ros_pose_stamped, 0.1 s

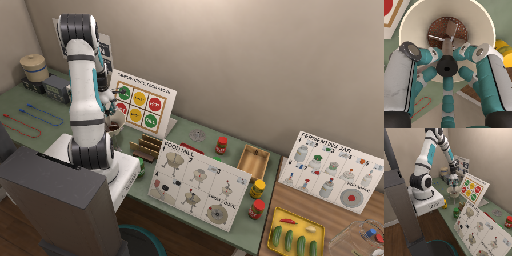R 484 252 995, 0 0 -100, -95 31 0, 36, tips 0 -27 147, 24 -9 147, 15 21 146, -15 21 146, -25 -8 146. Base. Camera -347 -399 1924, 69 16 -71, 32 -94 10
pose: {position: {x: 0.4838, y: 0.2525, z: 0.9951}, orientation: {x: -0.586, y: 0.810, z: 0.000, w: 0.001}}
gripper: {position: 0.0359}
thumb: {thumb_x: 0.0000, thumb_y: -0.0270, thumb_z: 0.1466}
index: {index_x: 0.0244, index_y: -0.0088, index_z: 0.1465}
middle: {middle_x: 0.0148, middle_y: 0.0208, middle_z: 0.1461}
ring: {ring_x: -0.0148, ring_y: 0.0206, ring_z: 0.1463}
little: {little_x: -0.0251, little_y: -0.0079, little_z: 0.1458}
base: {forward: 0.0000, left: 0.0000, turn_left: 0.000}

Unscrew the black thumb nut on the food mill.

pose: {position: {x: 0.4842, y: 0.2522, z: 0.9952}, orientation: {x: -0.396, y: 0.918, z: -0.001, w: 0.000}}
gripper: {position: 0.0441}
thumb: {thumb_x: 0.0000, thumb_y: -0.0299, thumb_z: 0.1468}
index: {index_x: 0.0279, index_y: -0.0095, index_z: 0.1468}
middle: {middle_x: 0.0168, middle_y: 0.0232, middle_z: 0.1467}
ring: {ring_x: -0.0175, ring_y: 0.0242, ring_z: 0.1465}
little: {little_x: -0.0290, little_y: -0.0096, little_z: 0.1460}
base: {forward: -0.0001, left: -0.0001, turn_left: 0.000}
